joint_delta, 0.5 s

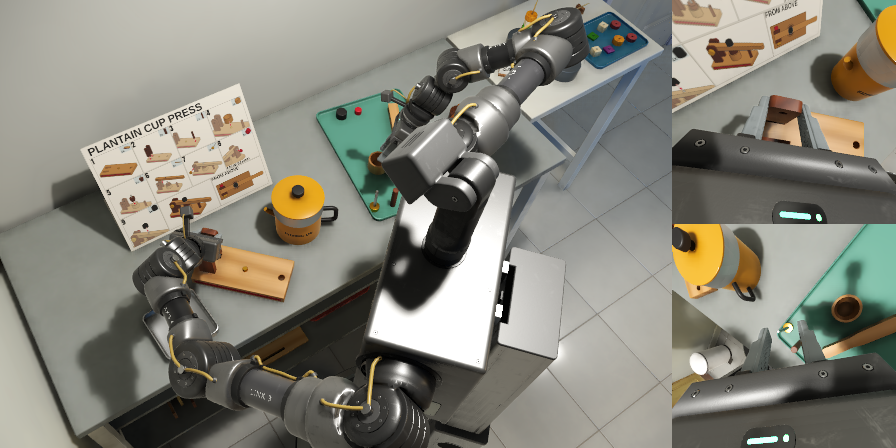R joints 74 121 -111 133 -33 -3 -88, 213 -501 191, 40 24 -89, 5 -97 -24, 36. L joints 58 -5 -65 53 -54 -9 -143, 565 -170 127, 4 -70 -71, -100 -6 0, 39. Torso joints 889. Base. Camera 119 506 1435, 10 -52 -85, -96 -27 5

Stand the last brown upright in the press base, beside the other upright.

R595585258515626393156500 L501500501500499500501462 T498 B500500500
